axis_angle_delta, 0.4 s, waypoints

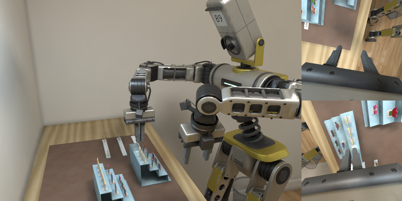R 489 -67 160, 1 0 -100, 99 -16 1, 7. L 444 244 220, -9 -33 -94, -98 18 3, 52. Base. Camera 856 816 605, -41 -86 -29, -90 43 -2

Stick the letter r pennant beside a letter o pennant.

right position: -0.9 -12.7 -3.0; rotation: -0.06 0.41 -0.91 0.6; gripper: 1.0
left position: 0.0 -0.1 0.1; rotation: 0.98 -0.18 0.07 0.1
base: 0.0 0.0 0.0
